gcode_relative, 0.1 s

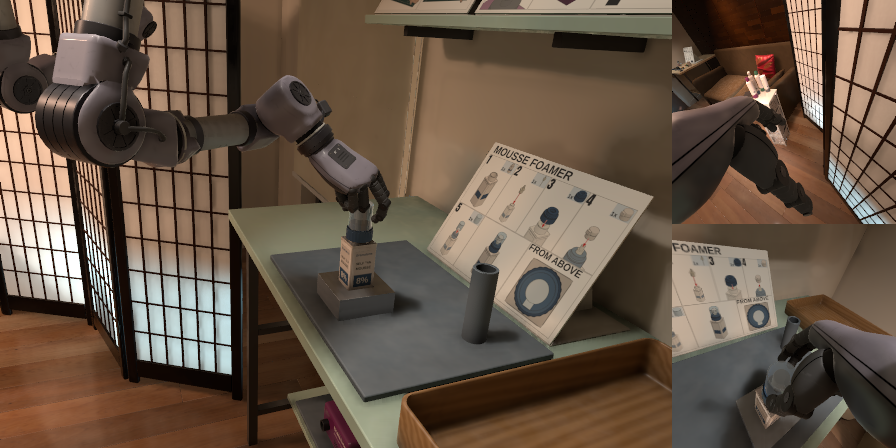R 313 -381 200, 39 1 -92, 0 -100 -1, 48, tips 15 16 124, 23 78 126, 5 78 125, -11 40 66, -27 38 59. L 410 416 344, 34 7 -94, 21 -98 0, 96, tips 15 12 123, 26 -105 124, 5 -106 125, -16 -106 122, -40 -102 103. Base. Camera -448 -784 495, 80 48 -36, 53 -85 6

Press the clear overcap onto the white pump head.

T1 G91 G1 X-0.5 Y-0.8 Z11.3 A0.0 B0.0 C0.0 S60.0
T1 M100 (thumb) 0.0 -2.1 0.0
T1 M100 (index) 1.0 2.4 0.0
T1 M100 (middle) 0.0 2.4 0.0
